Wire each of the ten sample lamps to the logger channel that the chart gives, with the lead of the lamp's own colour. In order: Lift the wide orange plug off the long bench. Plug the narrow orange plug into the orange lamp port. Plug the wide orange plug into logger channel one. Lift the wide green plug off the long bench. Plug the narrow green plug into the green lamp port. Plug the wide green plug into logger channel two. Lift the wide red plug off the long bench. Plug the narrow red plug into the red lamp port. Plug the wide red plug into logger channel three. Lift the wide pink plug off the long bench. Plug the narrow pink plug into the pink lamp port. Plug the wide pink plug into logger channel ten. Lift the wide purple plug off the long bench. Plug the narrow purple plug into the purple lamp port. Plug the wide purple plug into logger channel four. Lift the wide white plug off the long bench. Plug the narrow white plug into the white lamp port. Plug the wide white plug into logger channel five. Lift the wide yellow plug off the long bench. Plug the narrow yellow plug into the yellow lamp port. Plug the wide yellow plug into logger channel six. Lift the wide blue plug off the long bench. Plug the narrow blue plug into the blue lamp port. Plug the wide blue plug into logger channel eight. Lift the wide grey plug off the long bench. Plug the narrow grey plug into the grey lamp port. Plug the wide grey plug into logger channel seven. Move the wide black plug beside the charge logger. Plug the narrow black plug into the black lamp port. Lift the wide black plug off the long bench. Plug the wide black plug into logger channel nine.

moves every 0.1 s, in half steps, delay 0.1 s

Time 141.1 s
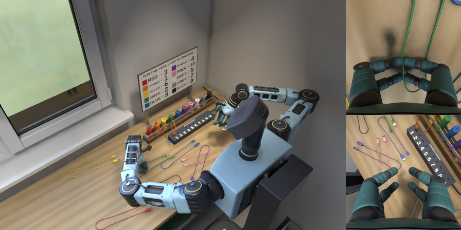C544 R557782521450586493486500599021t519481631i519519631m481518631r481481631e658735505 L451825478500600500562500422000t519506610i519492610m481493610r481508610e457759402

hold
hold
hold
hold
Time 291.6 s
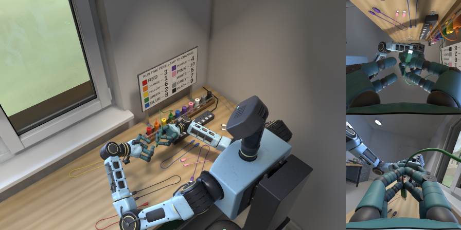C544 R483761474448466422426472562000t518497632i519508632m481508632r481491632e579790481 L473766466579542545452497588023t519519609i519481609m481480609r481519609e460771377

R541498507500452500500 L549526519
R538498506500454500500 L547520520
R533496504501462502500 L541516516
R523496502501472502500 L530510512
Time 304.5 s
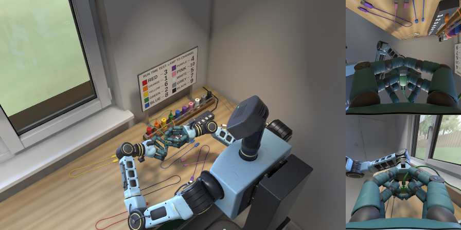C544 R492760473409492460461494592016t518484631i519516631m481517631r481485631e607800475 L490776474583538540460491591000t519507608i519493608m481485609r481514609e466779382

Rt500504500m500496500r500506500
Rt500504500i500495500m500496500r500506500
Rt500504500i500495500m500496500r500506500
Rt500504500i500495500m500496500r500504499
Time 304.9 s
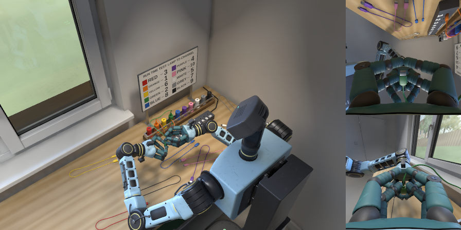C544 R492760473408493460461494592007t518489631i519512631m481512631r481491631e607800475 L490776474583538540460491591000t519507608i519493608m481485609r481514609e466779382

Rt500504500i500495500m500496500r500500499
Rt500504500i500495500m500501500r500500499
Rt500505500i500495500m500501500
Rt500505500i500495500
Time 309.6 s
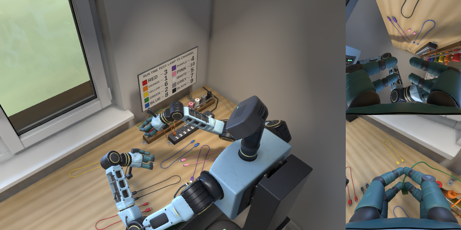C544 R460773499426567509519507598000t518495631i519506632m481509631r481493631e569774495 L472775454572555542433539563020t519518609i519482609m481482609r481518609e465777371

R567500594514560502500 L497530424402420489500
R598496609511554504500e556526529 L497528428407416491500
R616492615507548506500e571528537 L498528430411412494500
R624492616507546506500e578526538 L497530433414408496500
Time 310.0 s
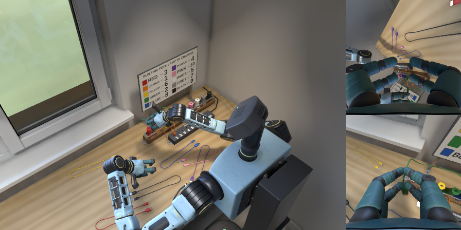C544 R470773514434565537549500587000t518495631i519506632m481509631r481493631e571775496 L471780442558573537421562502020t519518609i519482609m481482609r481518609e464769357

R625494609509544509500e583530531 L494532436418404499500
R620500596516542515500e592536521 L495534438422402504500
R613514566527536525500e611550505 L491534440428400507500e507460463
R605530534539528535500 L492538442432396510500e509474472
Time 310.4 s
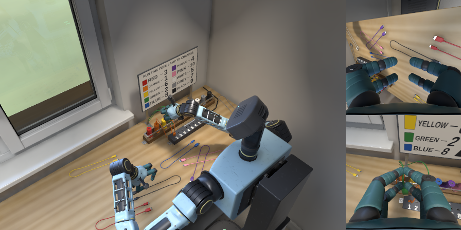C544 R489772531441559555568500574000t518495631i519506632m481509631r481493631e584779501 L469786432541587527438548438020t519518609i519482609m481482609r481518609e465759346

R591546506547522538500 L488540442439394516500
R576560488546516536500 L486544442443392520500
R551576482535508528500 L483546441449390524500
R531590485524504518500e572532460 L481552445457392527500
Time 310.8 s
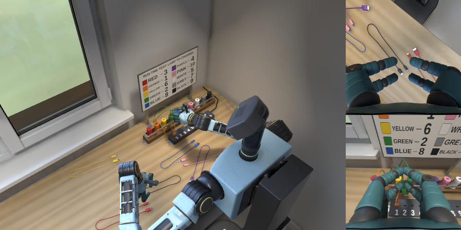C544 R502778534440533573577498564000t518495631i519506632m481509631r481493631e604789498 L466793423521597514483518403020t519518609i519482609m481482609r481518609e467756342

R515594490e546520467 L481560451466406527500
R508588494e528514476 L483570459476424525500
R505568496 L491580471486452518500
R505546496 L497586484492474511500
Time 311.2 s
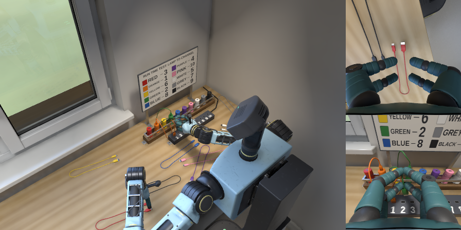C544 R505792533439524576578497563000t518495631i519506632m481509631r481493631e613793492 L462803415503600502531501405020t519518609i519482609m481482609r481518609e469757339

R503524496 L501574493
L501556497499496503500
L504532498
hold
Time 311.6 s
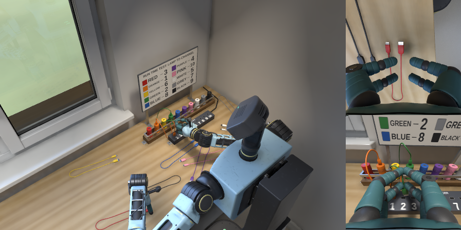C544 R505796532439524576578497563000t518495631i519506632m481509631r481493631e614794490 L462814414500600500538500408020t519518609i519482609m481482609r481518609e471758338

hold
hold
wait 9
R504498500500500504500
R505500502492502519500e506516471
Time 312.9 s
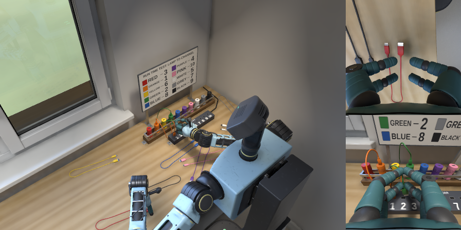C544 R505796532439524576578497563000t518495631i519506632m481509631r481493631e614794490 L462815414500600500538500408020t519518609i519482609m481482609r481518609e471759338

R508500503486504535500e508528443
R508502503487506533500
R507500501493504523500
hold
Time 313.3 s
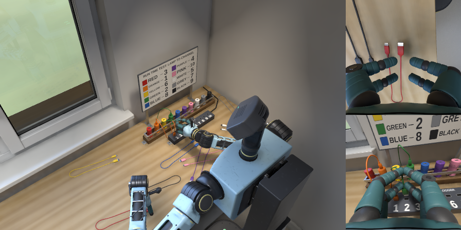C544 R505796533437520576578512561000t518495631i519506632m481509631r481493631e615797484 L462815414500600500538500408020t519518609i519482609m481482609r481518609e471759338

R504500500
hold
hold
hold
hold
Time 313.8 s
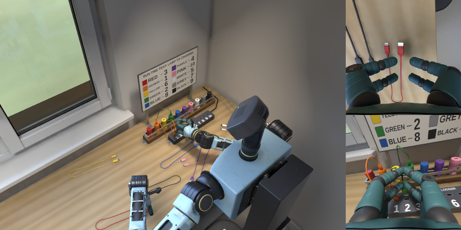C544 R506796533437518576578515561000t518495631i519506632m481509631r481493631e615798482 L462815414500600500538500408020t519518609i519482609m481482609r481518609e471759338

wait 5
R504502498498500501500e499504489
R505508497e500508482
R507516497498498501500e503510474
R507520497499498503500e504510471
R505520497e502508472
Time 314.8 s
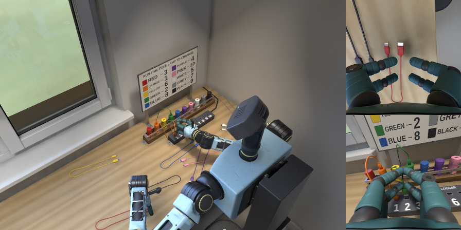C544 R506797533437518576578515561000t518495631i519506632m481509631r481493631e615799480 L462815414500600500538500408020t519518609i519482609m481482609r481518609e471759338

R502514499e496508473
R500510500e492508475
R499508503e491508476
R499508503e492508477
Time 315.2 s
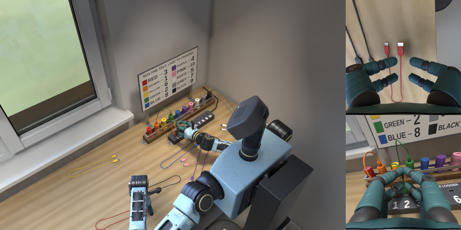C544 R506800532436518575577516562000t518495631i519506632m481509631r481493631e615800476 L462815414500600500538500408020t519518609i519482609m481482609r481518609e471759338

R499508503e490506478
R499506503e490506478
R501506502e490506478
R501508502e491506476
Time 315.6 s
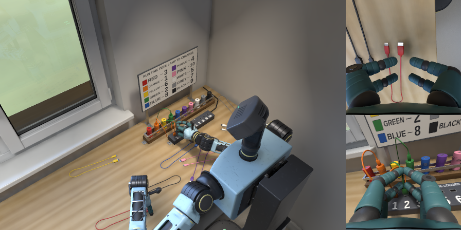C544 R505802533436518575577516562000t518495631i519506632m481509631r481493631e614801472 L462815414500600500538500408020t519518609i519482609m481482609r481518609e471759338

R503510501e491506476
R503512501e491504476
R503514501e492504473
R503518501e492504473
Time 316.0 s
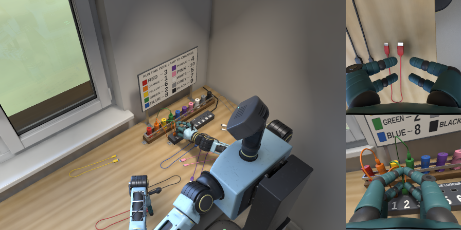C544 R505803533436518575577516562000t518495631i519506632m481509631r481493631e613802469 L462815414500600500538500408020t519518609i519482609m481482609r481518609e471759338

R500520500e489506472
R500522500e491506471 L501500502
R500526500e492504473
Re494502478
